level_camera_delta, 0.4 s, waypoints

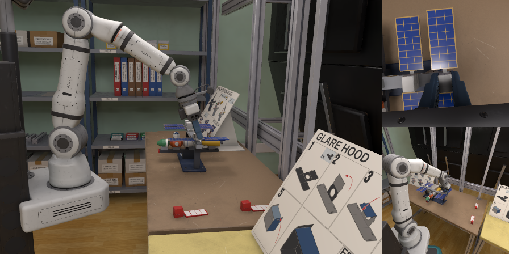R 36 283 1168, 32 95 4, 14 -1 -99, 17. Base. Camera 429, 0 21 98, 100 -2 0

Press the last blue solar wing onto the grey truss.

R500507500501500500483 B500500500
